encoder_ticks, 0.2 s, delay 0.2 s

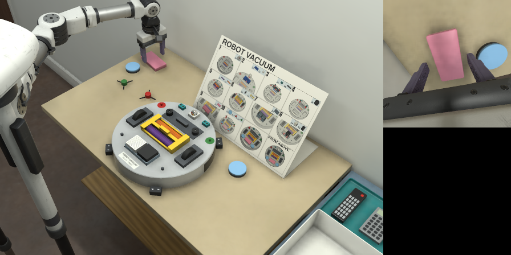R joints -18 91 96 60 87 85 79, 888 -134 838, 1 1 -100, -86 51 -1, 76. Torso joints 606. Base. Camera -394 -817 1906, 65 26 -72, 37 -93 0
1845,3083,3140,2726,3036,3015,2948,76,606,0,0,2048

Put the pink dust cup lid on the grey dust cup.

1842,3064,3149,2728,3045,2993,2948,76,606,0,0,2048
